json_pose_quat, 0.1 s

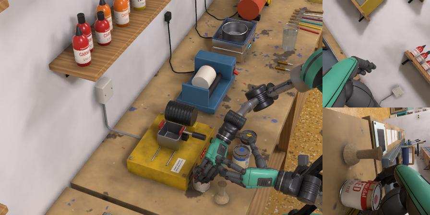R 590 -95 74, 58 -24 -78, 39 92 1, 58, tips 17 10 125, 21 82 126, 4 82 126, -13 101 122, -26 95 107. L 582 113 367, 13 -99 0, -99 -13 -2, 96, tips 15 12 123, 21 -106 124, 4 -106 125, -13 -107 122, -28 -104 102. Camera 1082 970 1373, -24 -73 -65, -94 34 -4
{"right": {"position": [0.590, -0.095, 0.074], "rotation": [0.329, 0.191, 0.923, -0.062], "gripper": 0.058, "thumb": [0.017, 0.010, 0.125], "index": [0.021, 0.082, 0.126], "middle": [0.004, 0.082, 0.126], "ring": [-0.013, 0.101, 0.122], "little": [-0.026, 0.095, 0.107]}, "left": {"position": [0.582, 0.113, 0.367], "rotation": [0.462, 0.525, -0.473, 0.536], "gripper": 0.096, "thumb": [0.015, 0.012, 0.123], "index": [0.021, -0.106, 0.124], "middle": [0.004, -0.106, 0.125], "ring": [-0.013, -0.107, 0.122], "little": [-0.028, -0.104, 0.102]}}

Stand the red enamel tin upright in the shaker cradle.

{"right": {"position": [0.590, -0.095, 0.090], "gripper": 0.043, "thumb": [0.018, 0.019, 0.124], "index": [0.021, 0.076, 0.126], "middle": [0.004, 0.079, 0.126], "little": [-0.027, 0.097, 0.106]}}
